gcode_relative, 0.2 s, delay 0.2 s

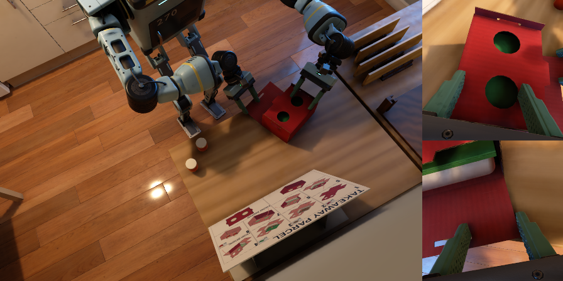R 534 3 30, 59 8 -80, 15 -99 1, 57. L 666 127 95, 11 -75 -65, -99 -15 0, 67. Base. Camera 963 -375 1038, -37 16 -91, 61 79 -11

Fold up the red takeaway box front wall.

T1 G91 G1 X10.7 Y1.9 Z13.2 A-1.4 B8.5 C-0.3 S51.2
T2 G91 G1 X-0.1 Y-0.4 Z-0.2
